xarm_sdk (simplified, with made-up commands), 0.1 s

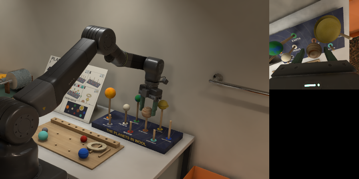R 760 -96 134, -8 2 -100, -27 -96 0, 68. Base. Camera -483 -713 731, 82 46 -34, 51 -86 7
arm.set_servo_cartesian([759.8, -96.0, 134.1, -180.0, 5.0, -15.7])
arm.set_gripper_position(526)
base.move(0.0, 0.0, 0.0)

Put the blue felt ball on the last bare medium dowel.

arm.set_servo_cartesian([756.9, -95.0, 164.2, -180.0, 5.0, -15.8])
base.move(0.1, 0.0, 0.0)
